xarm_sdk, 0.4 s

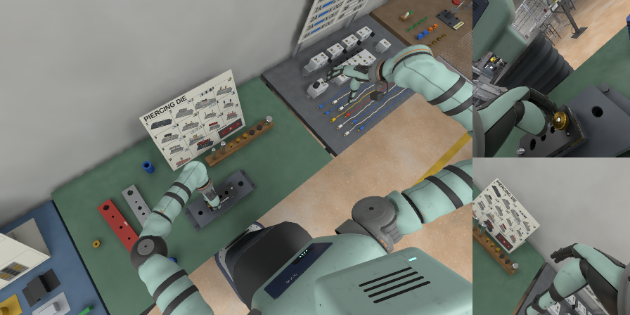R 373 -443 1303, 0 0 -100, 100 0 0, 81, tips 13 -10 103, 20 89 104, 5 90 105. L 373 47 932, -1 0 -100, 99 15 -1, 0, tips 5 -45 96, 21 -49 106, 7 -48 105. Base. Camera 243 118 1844, 24 -28 -93, -61 -79 8
right.set_servo_cartesian([373.0, -443.3, 1303.3, 179.8, -0.1, 90.0])
right.set_gripper_position(850)
right.move_thumb(12.6, -10.4, 103.3)
right.move_index(19.9, 88.9, 104.3)
right.move_middle(5.3, 89.6, 105.3)
left.set_servo_cartesian([373.1, 47.4, 931.7, -179.2, -0.2, 98.4])
left.set_gripper_position(0)
left.move_thumb(5.1, -45.1, 96.3)
left.move_index(20.6, -49.5, 105.9)
left.move_middle(6.8, -48.1, 104.5)
base.move(0.0, 0.0, 0.0)

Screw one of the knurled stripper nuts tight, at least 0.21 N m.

right.set_servo_cartesian([374.7, -441.0, 1303.6, 180.0, 0.0, 90.0])
right.move_thumb(12.6, -10.3, 103.3)
right.move_index(20.0, 88.9, 104.3)
right.move_middle(5.4, 89.6, 105.3)
left.set_servo_cartesian([378.5, 52.5, 930.5, -179.5, -0.4, 98.3])
left.set_gripper_position(233)
left.move_thumb(10.9, -16.8, 103.4)
left.move_index(19.2, -61.2, 104.8)
left.move_middle(5.6, -61.7, 105.7)
base.move(0.2, 0.1, 0.0)
